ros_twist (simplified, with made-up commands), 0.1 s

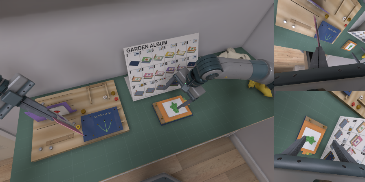R 533 -156 916, 21 19 -96, 93 27 26, 104. L 533 356 1037, -21 -43 -88, 60 -77 23, 1. Base. Camera 223 143 1522, 54 -19 -82, -32 -95 1

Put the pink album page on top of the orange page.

right_twist: {linear: {x: 0.025, y: 0.142, z: 0.039}, angular: {x: 0.20, y: -0.29, z: 0.36}}
right_gripper: {position: 0.104}
left_twist: {linear: {x: 0.022, y: -0.043, z: -0.001}, angular: {x: -0.16, y: -0.20, z: -0.36}}
left_gripper: {position: 0.000}
cmd_vel: {linear: {x: 0.000, y: 0.000}, angular: {z: 0.00}}
